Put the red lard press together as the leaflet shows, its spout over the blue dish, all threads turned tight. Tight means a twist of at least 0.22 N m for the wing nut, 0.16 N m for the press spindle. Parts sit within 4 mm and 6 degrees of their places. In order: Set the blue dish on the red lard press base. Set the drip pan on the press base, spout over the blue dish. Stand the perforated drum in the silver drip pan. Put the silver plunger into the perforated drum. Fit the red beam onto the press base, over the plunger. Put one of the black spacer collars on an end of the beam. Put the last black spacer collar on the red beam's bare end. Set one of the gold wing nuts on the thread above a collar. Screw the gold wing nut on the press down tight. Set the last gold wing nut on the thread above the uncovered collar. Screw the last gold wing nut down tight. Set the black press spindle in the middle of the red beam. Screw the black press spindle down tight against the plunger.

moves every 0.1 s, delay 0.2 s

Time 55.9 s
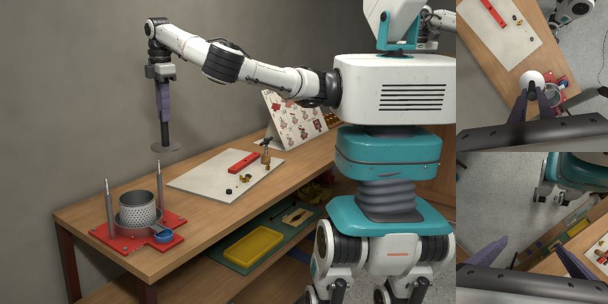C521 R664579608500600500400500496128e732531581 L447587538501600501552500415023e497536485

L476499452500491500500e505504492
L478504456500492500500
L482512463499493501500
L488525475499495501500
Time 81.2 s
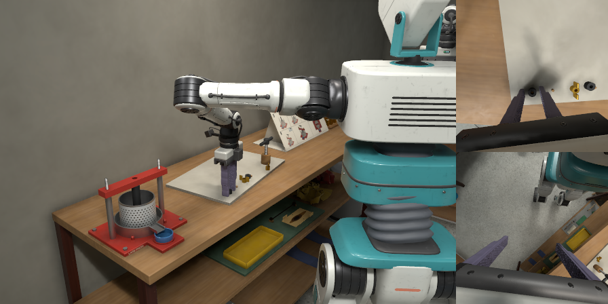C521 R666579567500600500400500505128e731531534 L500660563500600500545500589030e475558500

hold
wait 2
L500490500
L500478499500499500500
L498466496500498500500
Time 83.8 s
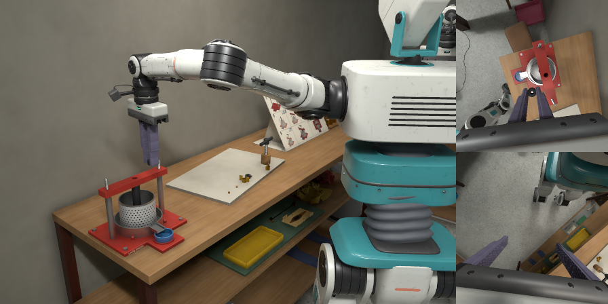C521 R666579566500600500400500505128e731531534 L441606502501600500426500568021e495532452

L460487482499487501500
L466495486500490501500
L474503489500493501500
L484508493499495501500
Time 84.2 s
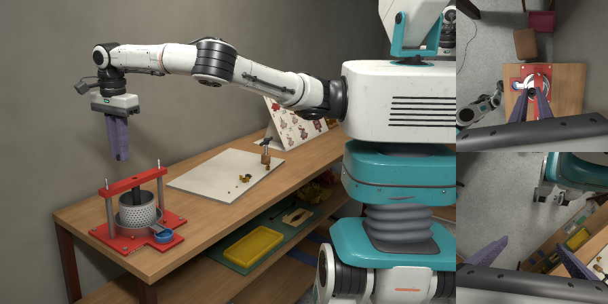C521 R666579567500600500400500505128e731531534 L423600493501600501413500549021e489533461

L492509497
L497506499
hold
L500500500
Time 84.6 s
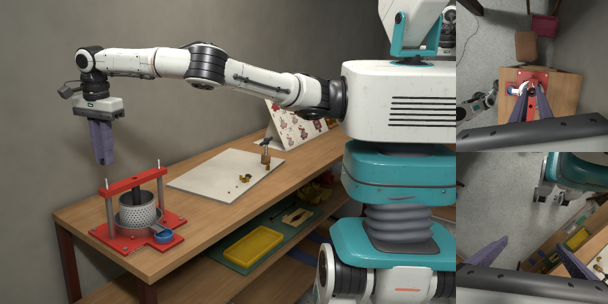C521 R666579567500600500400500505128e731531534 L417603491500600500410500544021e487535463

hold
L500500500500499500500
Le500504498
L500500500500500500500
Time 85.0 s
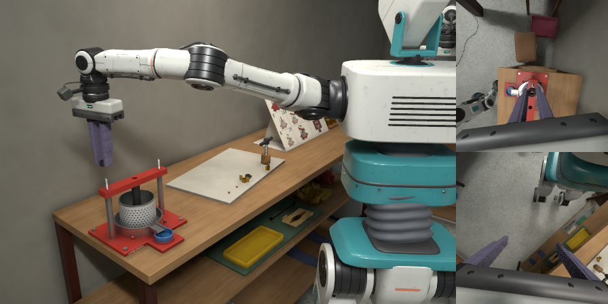C521 R666579567500600500400500505128e731531534 L417603491500600500410500543021e487535463

hold
hold
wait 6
L500508501
L499516502
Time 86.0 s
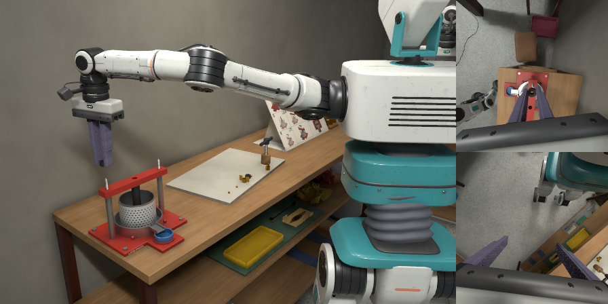C521 R666579567500600500400500505128e731531534 L417603491500600500410500543021e487536463

L499518502
L499516502
L500513501
L500510500
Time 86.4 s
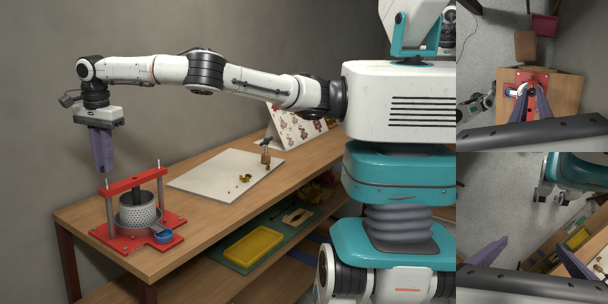C521 R666579567500600500400500505128e731531534 L417610491500600500410500543021e486539463

L500508500
L500506500
hold
L500501500
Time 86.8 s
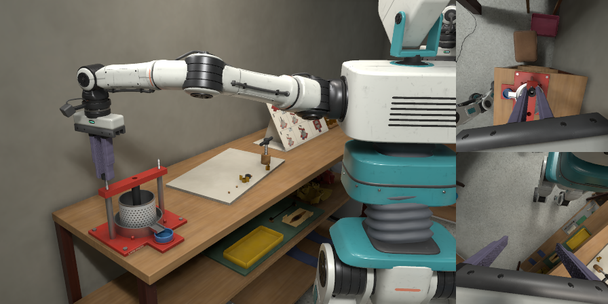C521 R666579566500600500400500505128e731531534 L417614492500600500410500543021e486540463

hold
hold
L500508500
L500516500
L500516500
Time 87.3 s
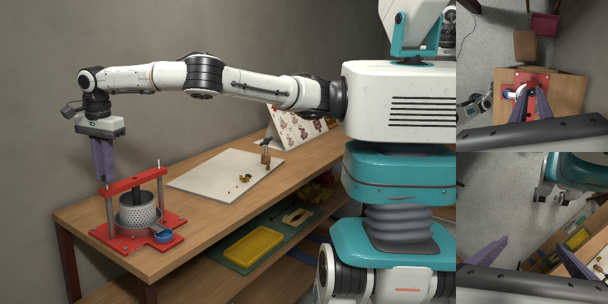C521 R666579567500600500400500505128e731531534 L417615492500600500410500543021e486541463

L500512500
hold
hold
hold
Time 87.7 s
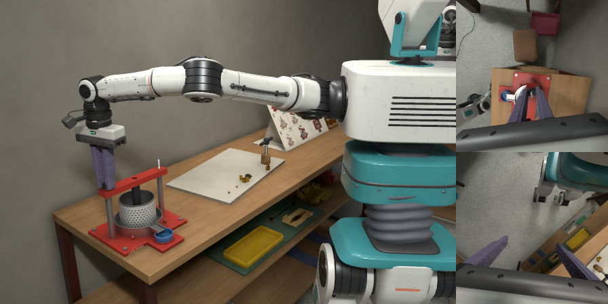C521 R666579567500600500400500505128e731531534 L417621491500600500410500543021e485542463

L500501500500500500519
hold
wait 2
L500500500
hold
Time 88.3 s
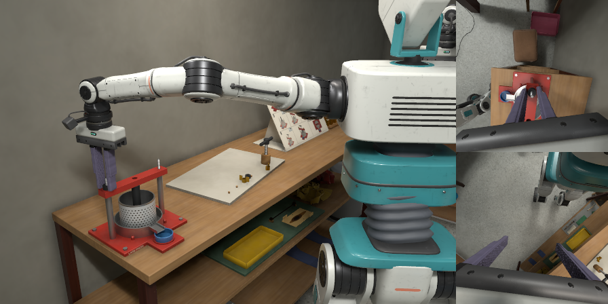C521 R666579567500600500400500505128e731531534 L417621492500600500410500543040e485542463

L500498500
L500488500
L501477501
L504469504500503500500
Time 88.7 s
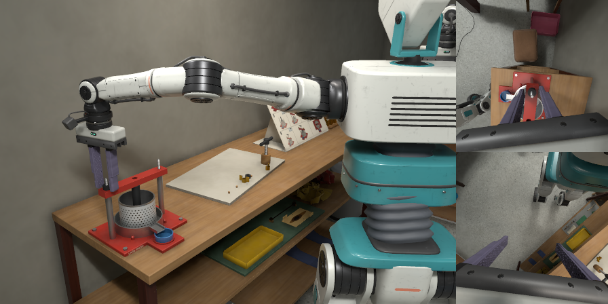C521 R666579567500600500400500505128e731531534 L417620492500600500410500543040e485541463

L509468509500507500500e505489497
L518477518500512500500e507491493
L526489527500518500500
L533497534500524500500
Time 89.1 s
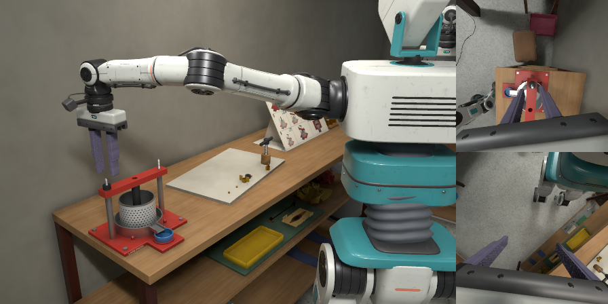C521 R666579567500600500400500505128e731531534 L420607495500600500413500550040e488536461

L537501538500528499500
L538502539500532499500
L537503539501535499500e498505500
L537503539501537499500e495508503
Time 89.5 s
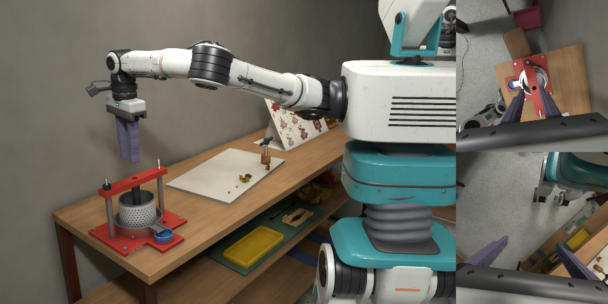C521 R667579566500600500400500505128e731531534 L435606510500600500439500579040e490534459

L536503538500538500500e494505507
L535503537500538500500e492506510
L534505535501538499500e490509513
L532509533501537499500e490509515
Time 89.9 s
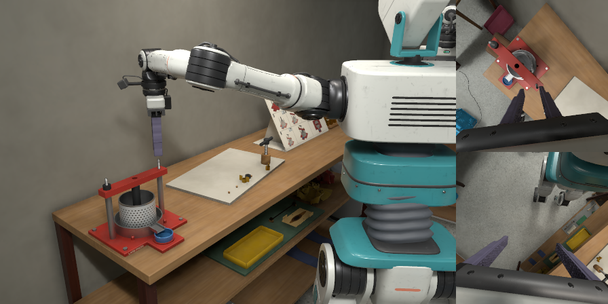C521 R666579566500600500400500505128e731531534 L451607527499600500492500600040e487536462

L531513532500537499500e489510518
L530516531500538500500e488512521
L530517531500538500500
L529518530500538500500
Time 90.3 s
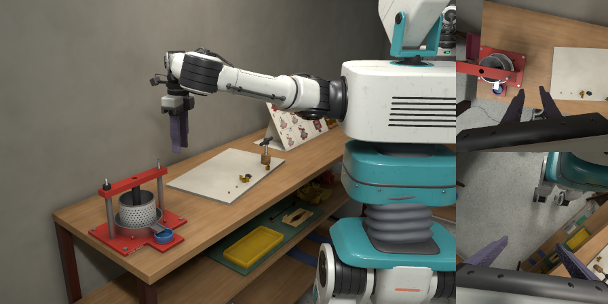C521 R667579566500600500400500505128e731531534 L465612542500600500548500588040e482541470

L529519530500538499500
L529518531501538499500
L530518531501538500500
L531519532500537500500
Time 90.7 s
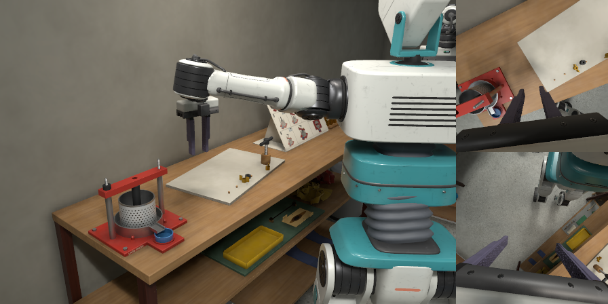C521 R666579567500600500400500505128e731531534 L478620556500600500589500546040e477546483

L532519533500537500500
L532520534501538500500
L533521535501537500500
L534521536500536500500
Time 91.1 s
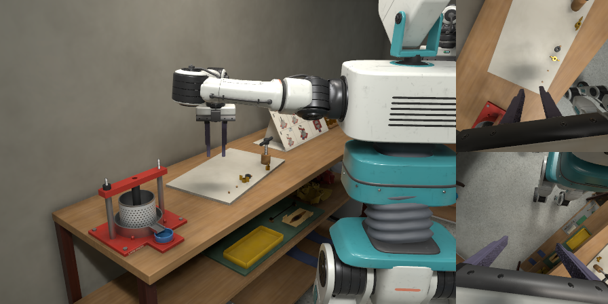C521 R666579567500600500400500505128e731531534 L492628570500600500599500489040e475556499

L535521536500534500500
L534522535501530500500
L532523532501527500500e514521538
L525524525500521500500
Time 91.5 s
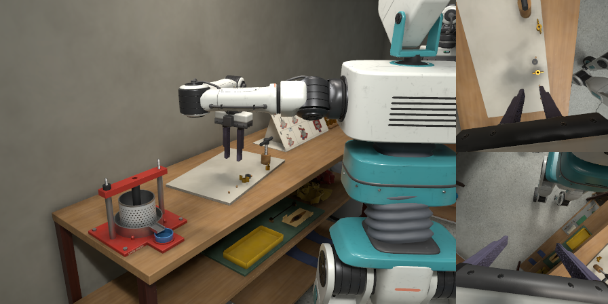C521 R666579567500600500400500505128e731531534 L507638586500600500579500439040e479569519

L516524518501515500500
L508520509501509500500
L504513504501504500500
L501507502
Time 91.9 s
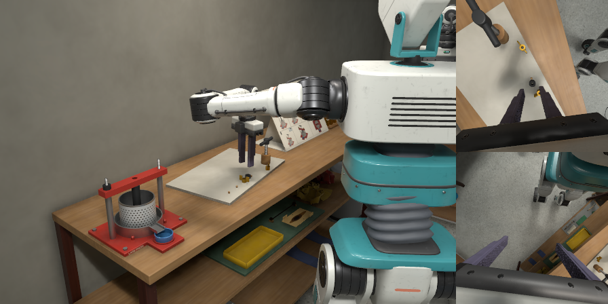C521 R666579567500600500400500505128e731531534 L517649596500600500557500418040e484575529

hold
L500500499
hold
hold
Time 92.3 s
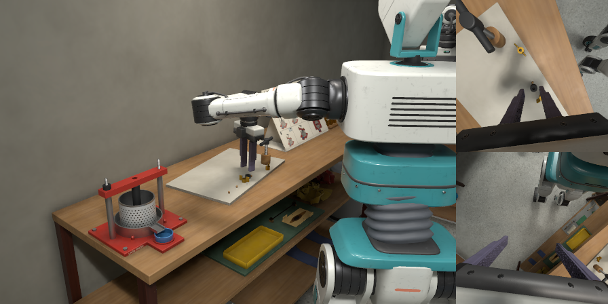C521 R666579567500600500400500505128e731531534 L517651597500600501557501418040e484576529

hold
L501507499
L501514497
L501517497
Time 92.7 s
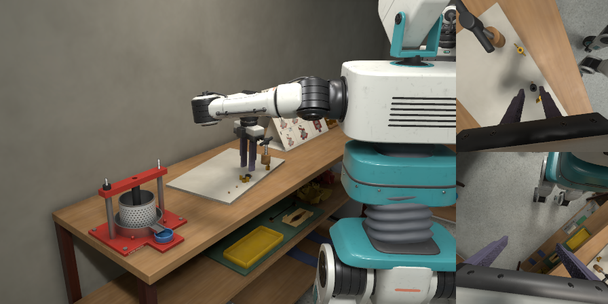C521 R666579566500600500400500505128e731531534 L517652596500600501557501418040e484576529

L500516499
L500513500
L500508500
L500504500
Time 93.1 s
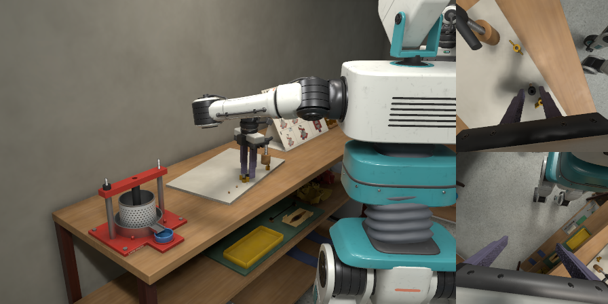C521 R666579567500600500400500505128e731531534 L518659596500600501557501418040e484578529

hold
hold
L500500500500500500460
hold
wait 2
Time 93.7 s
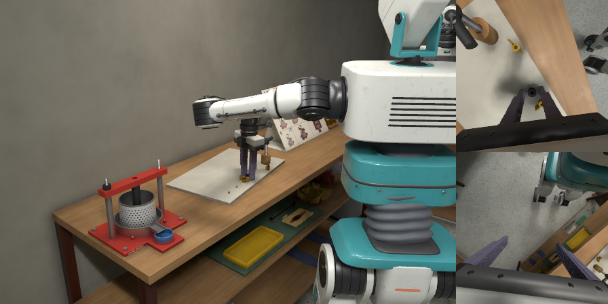C521 R666579567500600500400500505128e731531534 L518660596500600501557501418040e484578529

hold
hold
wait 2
L500489499
L499478499
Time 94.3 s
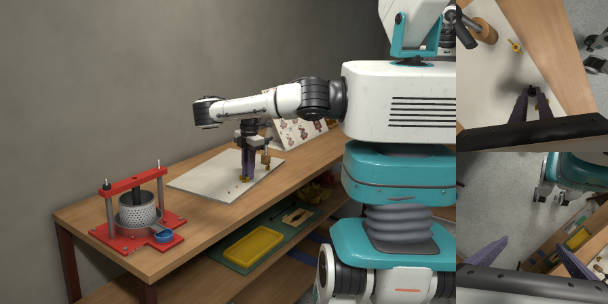C521 R666579567500600500400500505128e731531534 L518660596500600501557501418021e484578529

L497467497499499500500
L493461493499497499500
L484463484500494500500
L475469476500492500500
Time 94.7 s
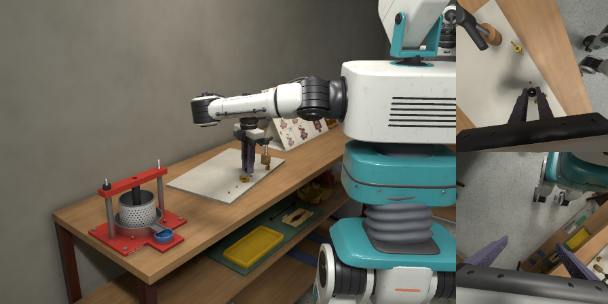C521 R666579567500600500400500505128e731531534 L517649594500600500558500418021e482574527

L470475471500490500500
L468478468499488500500
L467479468499486500500
L466478468499485499500
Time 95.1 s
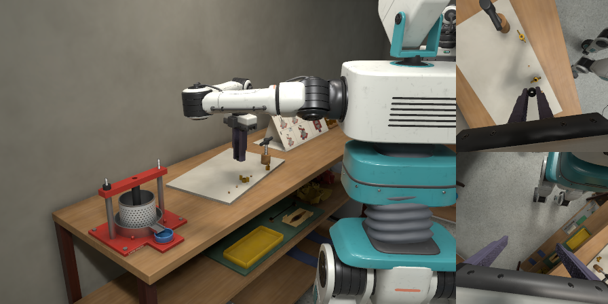C521 R666579566500600500400500505128e731531534 L505636583499600501568501427021e476564511

L466478468499485499500
L467479468500484500500
L467479468500483501500
L467478467499483500500e506483464
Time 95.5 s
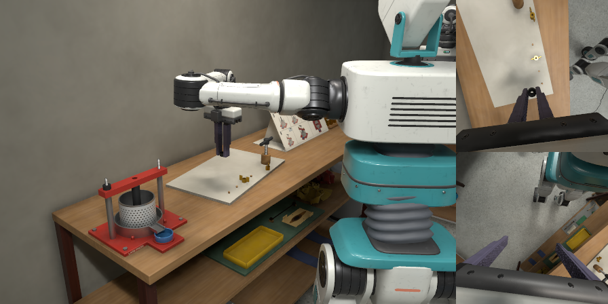C521 R666579566500600500400500505128e731531534 L490626569500600501583500445021e475552493

L467478467499484500500e507488468
L467479468500484500500e509487469
L467479468499484500500
L466478468499484500500
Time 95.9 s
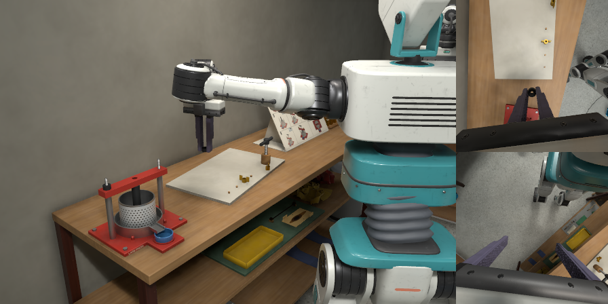C521 R666579566500600500400500505128e731531534 L476616555500600501595500468021e479545477

L466478469500485500500
L467479468500487501500
L468480469499489501500
L470483471499490500500
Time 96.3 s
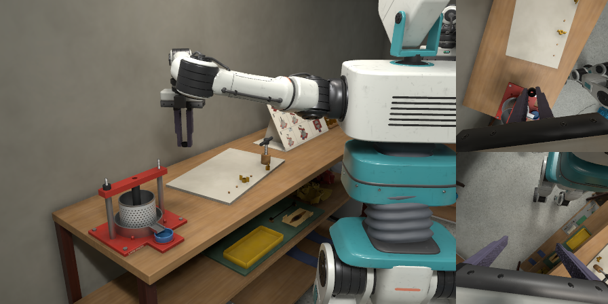C521 R666579567500600500400500505128e731531534 L461607540500600501600500491021e484540467

L475491476500492500500e505499491
L480500481500494501500e503502493
L488506488
L494508494499498500500
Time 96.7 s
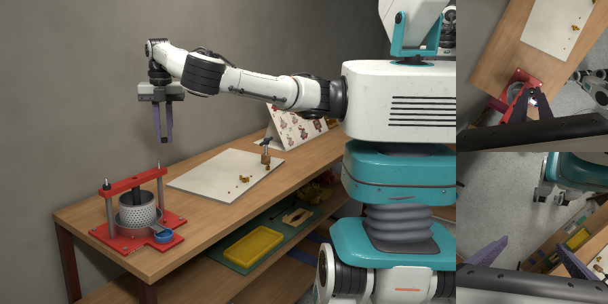C521 R666579566500600500400500505128e731531534 L449601528500600501600500505021e486540462

hold
L499502500
hold
hold
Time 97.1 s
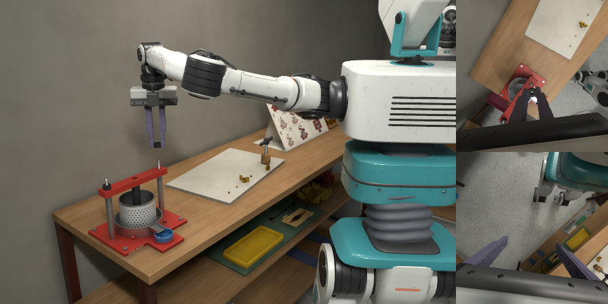C521 R666579567500600500400500505128e731531534 L446603526500600500600500508021e486540462

hold
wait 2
L500508501
L500516503
L500518503
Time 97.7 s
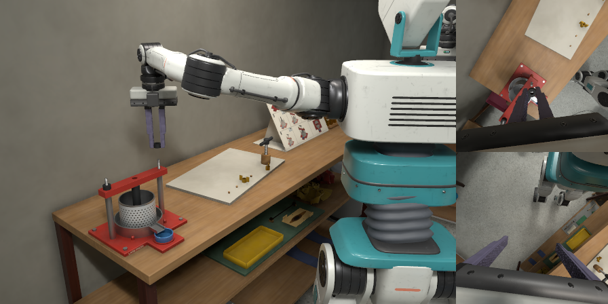C521 R667579566500600500400500505128e731531534 L446605526500600500600500508021e486540462

L500516502
L500512502
L500509501
L500508500
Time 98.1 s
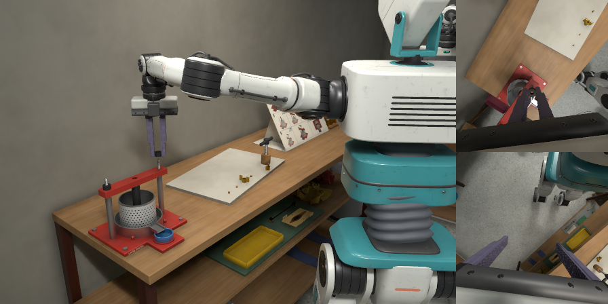C521 R666579566500600500400500505128e731531534 L446612527500600500600500508021e485541463

L500507500
hold
L500501500
L500500500
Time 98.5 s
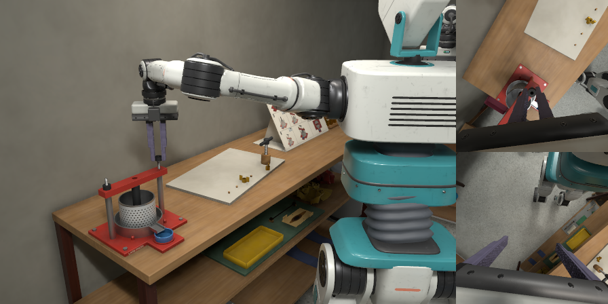C521 R666579566500600500400500505128e731531534 L446615527500600500600500508021e485541463

hold
L500501500
L500508500
L500516500
L500516500
L500511500e499506499
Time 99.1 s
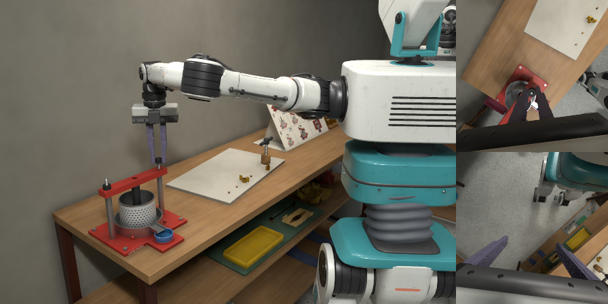C521 R666579566500600500400500505128e731531534 L446618527500600500600500508021e485542463

L500505500e500505498
hold
hold
hold
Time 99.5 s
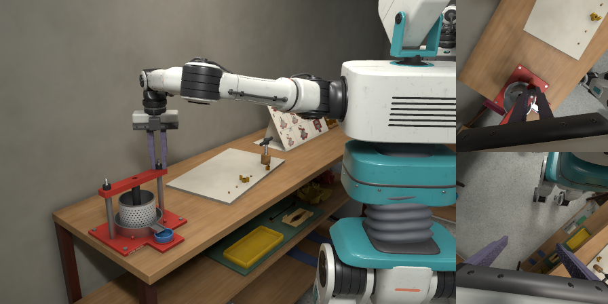C521 R666579567500600500400500505128e731531534 L446621527500600500600500508021e485543463

L500501500500500500519
hold
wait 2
L500500500
hold
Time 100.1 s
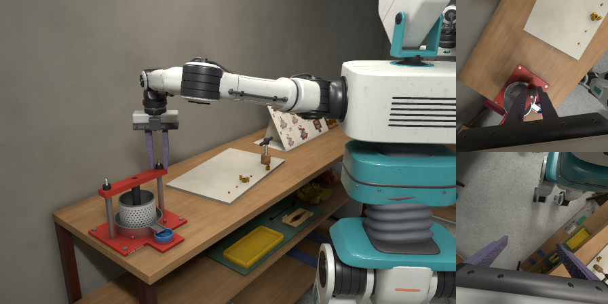C521 R666579567500600500400500505128e731531534 L446621527500600500600500508040e485543463

L500494500
L500483500
L502474502
L505468504500501500500
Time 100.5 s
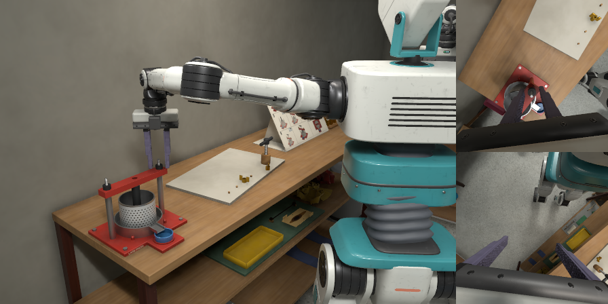C521 R666579567500600500400500505128e731531534 L446618527500600500600500508040e485543463

L512473510500502500500
L521485518500504500500
L529498526500505500504
L534508531500506500500e492506514
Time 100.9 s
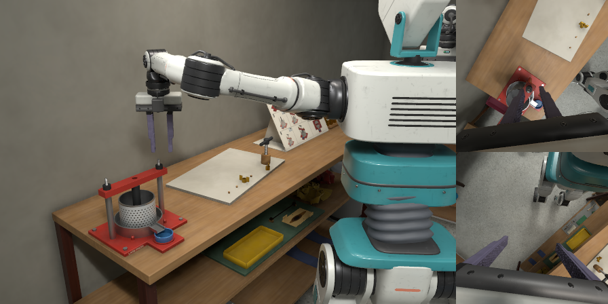C521 R666579566500600500400500505128e731531534 L452607532500600500600500504040e485540464

L537515533500508499506
L537519533500510499500
L537522532500510500508
L536523531501510500500
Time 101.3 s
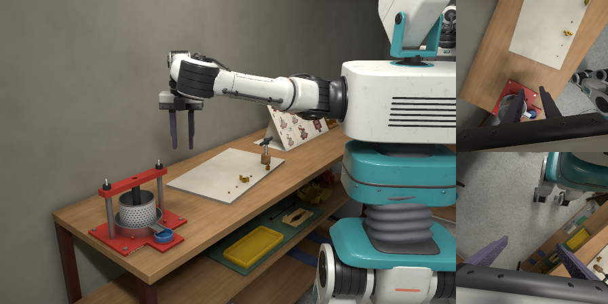C521 R666579566500600500400500505128e731531534 L467613546500600500600500492046e481543472

L536522531501510500503
L536522532500511500500
L536522532500511499500
L536523532500510499500
